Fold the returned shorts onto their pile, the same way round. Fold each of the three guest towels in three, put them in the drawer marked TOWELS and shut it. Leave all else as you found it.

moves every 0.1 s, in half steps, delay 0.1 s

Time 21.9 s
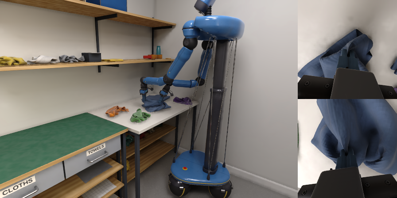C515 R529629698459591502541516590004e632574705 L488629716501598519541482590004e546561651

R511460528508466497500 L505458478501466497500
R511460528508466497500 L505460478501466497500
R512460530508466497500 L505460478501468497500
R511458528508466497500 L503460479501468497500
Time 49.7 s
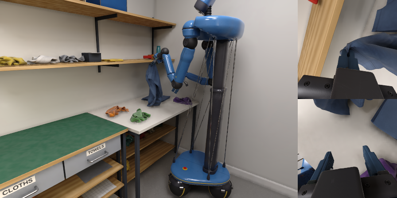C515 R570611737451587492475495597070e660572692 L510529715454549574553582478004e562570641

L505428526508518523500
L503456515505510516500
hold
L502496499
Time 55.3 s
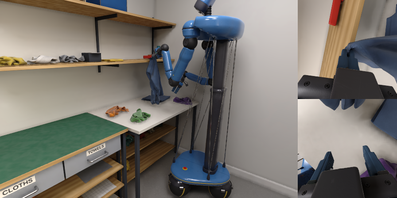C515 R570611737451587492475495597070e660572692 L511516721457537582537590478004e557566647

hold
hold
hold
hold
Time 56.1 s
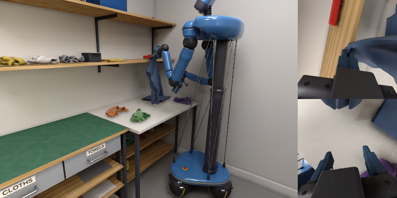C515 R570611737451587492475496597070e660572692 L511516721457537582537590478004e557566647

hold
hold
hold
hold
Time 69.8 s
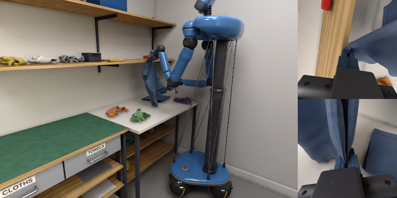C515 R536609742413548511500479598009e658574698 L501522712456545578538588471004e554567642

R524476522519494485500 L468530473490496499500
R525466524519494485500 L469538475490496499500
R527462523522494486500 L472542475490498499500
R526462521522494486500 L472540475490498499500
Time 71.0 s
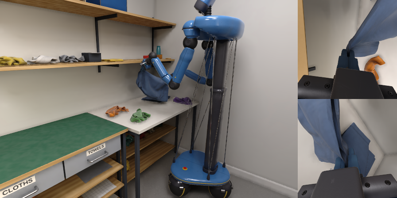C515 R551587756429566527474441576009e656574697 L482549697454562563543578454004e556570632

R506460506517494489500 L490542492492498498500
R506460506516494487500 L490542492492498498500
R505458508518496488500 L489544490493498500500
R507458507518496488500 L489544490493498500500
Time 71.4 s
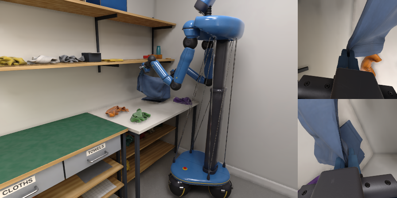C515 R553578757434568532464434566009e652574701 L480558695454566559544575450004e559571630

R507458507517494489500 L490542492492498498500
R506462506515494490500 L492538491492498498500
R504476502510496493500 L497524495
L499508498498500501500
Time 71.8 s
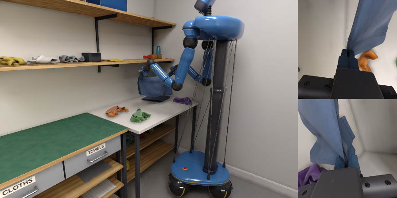C515 R554569759439569539456429555009e647575704 L477568694454570554545571447004e562572629

hold
hold
hold
hold
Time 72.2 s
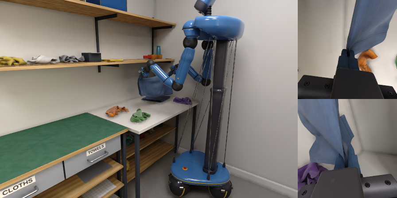C515 R554569759439569540455429554009e647575704 L477569694453570554545571446004e562572629

hold
hold
hold
hold
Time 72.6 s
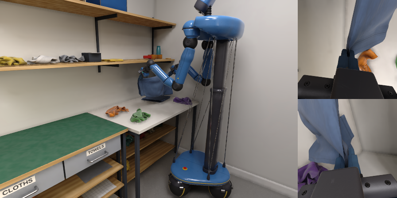C515 R554569759439569540455429554009e647575704 L477569694453570554545571446004e562572629

hold
hold
hold
hold
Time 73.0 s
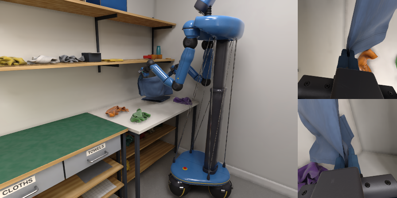C515 R554569759439569540455429554009e647575704 L477569694453570554545571446004e562572629

hold
hold
hold
hold
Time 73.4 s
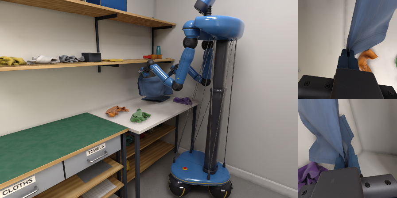C515 R554569759439569540455429554009e647575704 L477569694453570554545571446004e562572629

hold
hold
hold
hold
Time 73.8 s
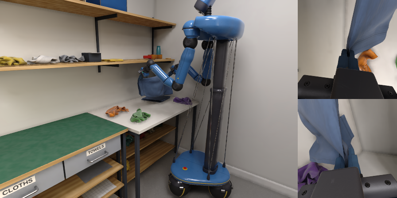C515 R554569759439569540455429554009e647575704 L477569694453570554545571446004e562572629

hold
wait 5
R492512513502502499500 L491512508
R484528523503504498500 L483526521
R480534527502504496500 L479534526
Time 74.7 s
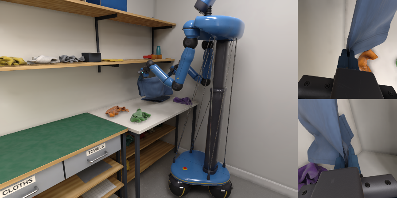C515 R553571761440569541455429554009e646575704 L476571695453570554545571446004e562572629

R480532527502504496500 L477534527
R481532526503504498500 L479532526
R483532521503504498500 L483530521
R496532505501504497500 L496532505499500498500
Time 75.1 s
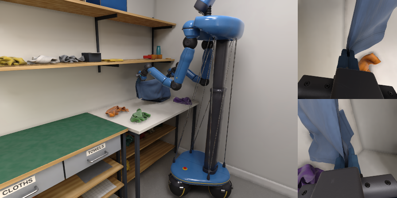C515 R548579767444570544454429554009e644575706 L471579701454570554545571446004e560571631

R510534489496502498500 L510534489
R517536482496500498500 L516536480496500498500
R517534482496498498500 L516534480496500498500
R517536482 L515536483496500498500
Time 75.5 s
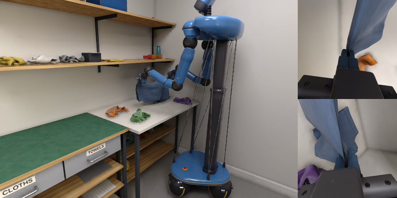C515 R550587765446572543454431556009e646575705 L472587699455572552546569445004e562572629

R517536482496500498500 L515536483496500498500
R521538477495500496500 L519538478495500496500
R525540472495500496500 L524540470495500496500
R527540468495500496500 L529542467495500496500
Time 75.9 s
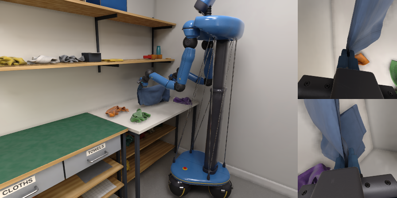C515 R554595760447575541452434558009e652574701 L476596695457575550548566442004e567573626

R529540467495500496500 L529540467495500496500
R529542467495500496500 L529540467495500496500
R529542467495500496500 L527542468495500496500
R528540470495500496500 L527542468495500496500
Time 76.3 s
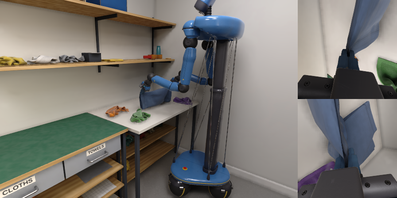C515 R560605753450578538450438560009e660573698 L482605687459578547550563440004e574575622

R528540470495500496500 L527542468495500496500
R527542468495500496500 L527540468495498496500
R527542468495498496500 L527540468494498494500
R529540467495498496500 L529540467492500495500
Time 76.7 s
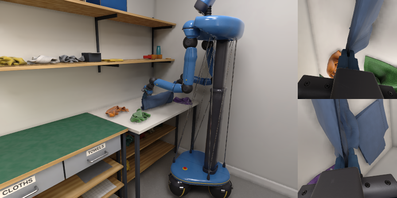C515 R566614746452580535448442562009e668571696 L488615680461581544552559438004e581575618

R529540467494500494500 L529540467492500495500
R529538467493500493500 L529540467494500494500
R529538467491500494500 L527540468494500494500
R529540467492500495500 L529540467493500493500
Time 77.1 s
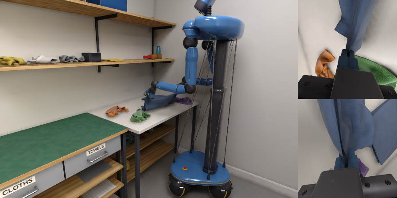C515 R572623739456584532445447565009e674569696 L495624673465584540554554435004e587575615

R530540466494500494500 L529540467491500494500
R529538467493500493500 L529540467491500494500
R529538467491500494500 L529538467494500494500
R526534471492500495500 L527534468494500494500
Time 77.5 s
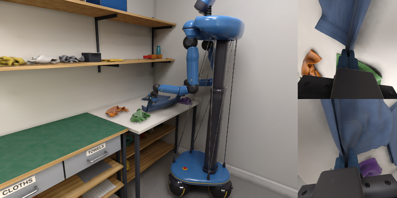C515 R579632732460587527443453568009e679567697 L501633666469588535557547432004e592574613

R525532472494498494500 L525530472494500494500
R525530472494498494500 L523530473492500495500
R525528472494500494500 L523530473492500495500
R525528472493500497500 L525528472494500494500
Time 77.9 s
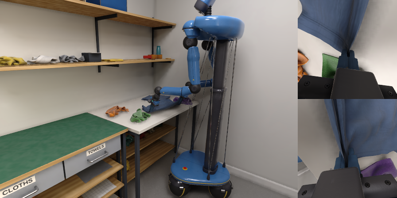C515 R584639725463590523441459570009e682566699 L506640660472591531558542430004e596574612

R522526476493500497500 L524526475495500496500
R515516486 L515516486496500498500
R506504494499500498500 L504506495
hold
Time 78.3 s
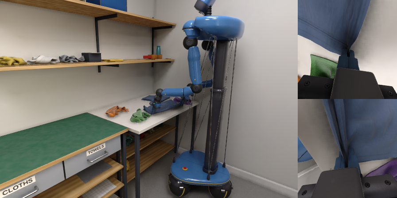C515 R588644721465591520441462571009e684565702 L511644655475592529559538429004e599573611

hold
hold
hold
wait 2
R500500500501500502515 L500500500500500500514
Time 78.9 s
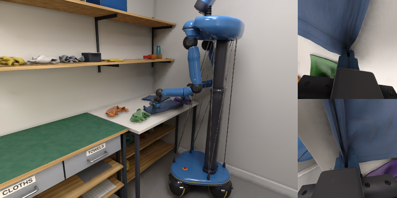C515 R588644721465592520441462571009e684565702 L510645655475592529559538429004e599573611

R502500499504500502500
R502500499505500504500
R501500497503500505500
R501500497505500504500
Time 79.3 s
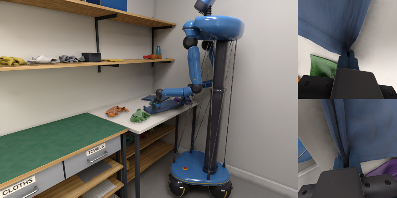C515 R588644721463590523442459570020e685565703 L510645655475592529559538429011e599573611

R502498496505500504500
R506490491 L504494495499500498500
R512484485 L508486490
R517482482 L510484486496500498500
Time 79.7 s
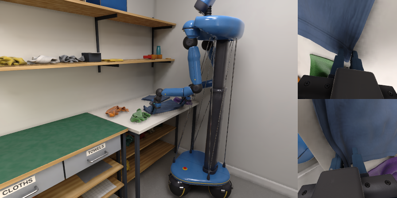C515 R589643719461589525443456569024e687564707 L511644655475593528559538429018e599573611

R517482482 L513486487
R517482482 L511486488499500498500
R514482484500502500526 L510484489498498497532
R504480500496514500500 L511482495498486494500
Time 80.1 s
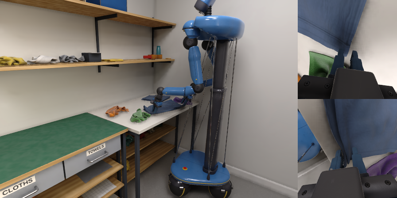C515 R593639715461589525443456569024e690562714 L513640652476593527560535428018e602573611

R495478518488526500500 L513478501501474490500
R490476525487532501500 L515478505502468489500
R491476523487532501500 L515478505502466489500
R489476524487532501500 L515476505501468490500
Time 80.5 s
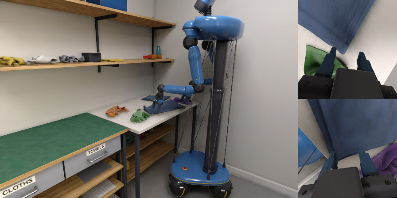C515 R592634719465590525458461582050e691562709 L516636652478595523576531442050e603572609

R490476525488532500500 L516476506501468490500
R490476525488532500500 L516478506502468489500
R490476525487534501500 L514476507502468489500
R490476525487534501500 L513476506502468489500
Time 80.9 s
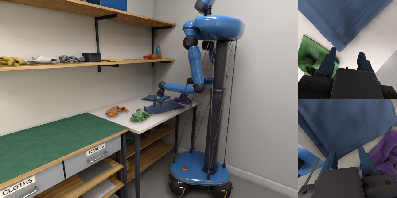C515 R590628725471593523484471594050e685565700 L520630654481597518591524466050e603572607

R492476524488532500500 L515478505502468489500
R491476523488532500500 L516478506502468489500
R489478524488532500500 L516478506502468489500
R484484527488530500500 L514482507501470490500
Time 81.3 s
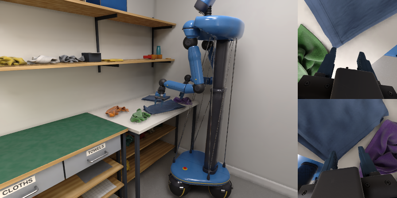C515 R588623730476595521505480598050e680567696 L523625655485598516598517488050e602572606

R477490531490528499500 L513490506502470492500
R476492532492526498500 L515492505501470494500
R476492530493524500500 L515492505500470493500
R476492530493524500500 L515494505502472492500
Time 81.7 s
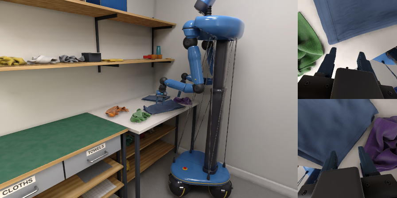C515 R583621737480596519526487596050e670570696 L527623656487598513599512511050e602572605

R476492530491526501500 L516492506503472493500
R476492530491526501500 L516492506501470494500
R477492531492526498500 L515492505501470494500
R476492530492526498500 L515492505500472493500
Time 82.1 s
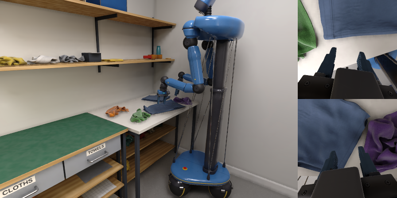C515 R578619743483597516544493589050e660573698 L530621657489599512594507533050e601572604

R475492531491526501500 L516494506502472492500
R476494530491526501500 L516492506503470493500
R478492529493524500500 L515492505501472494500
R486494516494514499500 L508496502501484497500
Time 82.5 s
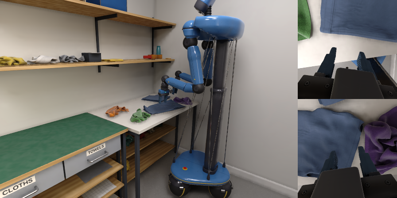C515 R572618750486598512561499579050e649575702 L533619658491599511584502554050e601572603

hold
hold
hold
hold
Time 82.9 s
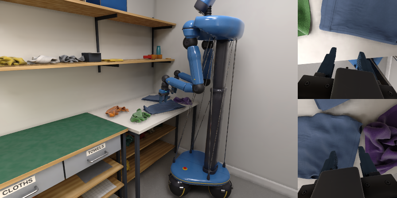C515 R571617751487599511564500576050e646575704 L534619658492599510582501558050e601572602

R466506491498506497520 L519506529498500497520
R431514483494512494500 L536512560495500496500
R418516480494514494500 L539512570493502497500
R418516480494514494500 L537514569494502494500
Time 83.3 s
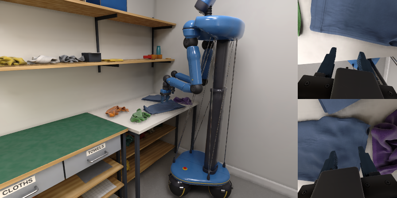C515 R562619749490599509569500573053e640575708 L539621666493599508582501557050e596572602

R421516477494514494500 L542514568494500494500
R424514478492514495500 L542512568495500496500
R424512478492514495500 L544510567495500496500
R421514477494512494500 L542512568494502494500
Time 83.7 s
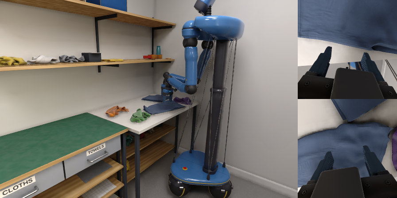C515 R544623744496600505577500564070e623572713 L548624682496600503582501557070e587574608

R419514478494512494500 L540512569496502493500
R425512480492514495500 L539512563497500495500
R456508488 L524506537498500497500
R488502496 L508500512
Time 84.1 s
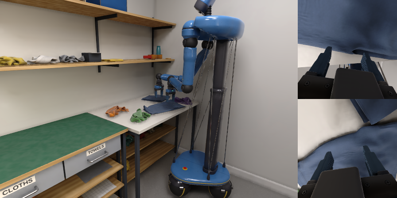C515 R527626739501600500582499557070e605566717 L557627695500600499582501557070e581575619

hold
hold
hold
hold
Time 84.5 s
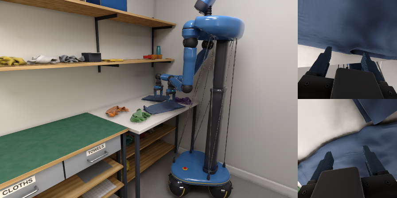C515 R527626739500600500582500557070e604565717 L557627696500600499583500556070e581575620

hold
L498500501
hold
R502498499 L500500500
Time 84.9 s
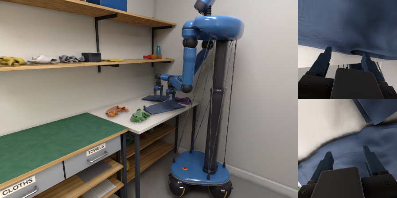C515 R527626739500600500582500557070e604565717 L557627696500600499583500556070e581575620

hold
hold
R500504500 L500504500
R500518500e498516501 L500518500e500518500
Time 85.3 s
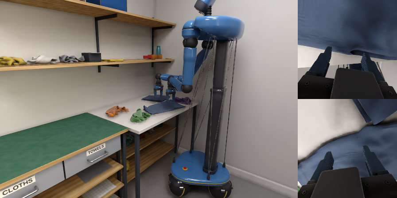C515 R527626739500600500582500557070e604565717 L557627696500600499583500556070e581575621

R500534500e498534501 L500534500e500536500
R500544500e500542500 L500544500e500544500
R500546500e498540501 L500546500e500542500
R500546500e500540500 L500546500e500540500
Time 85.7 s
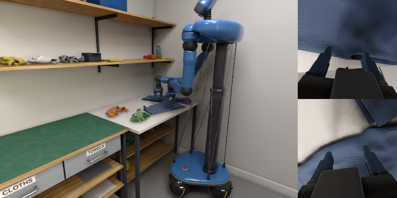C515 R527634739500600500582500557070e604571717 L557635696500600499583500556070e581581621

R500538500e500540500 L502536499e500540500
R500520500e500534500 L502520499e500534500
L500506500
hold
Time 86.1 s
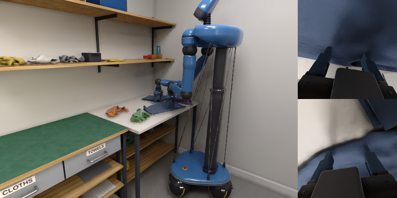C515 R527641739500600500582500557070e604580717 L557642696500600499583500556070e581590620

hold
hold
hold
R500504500 L500502500
R500508500 L500506500
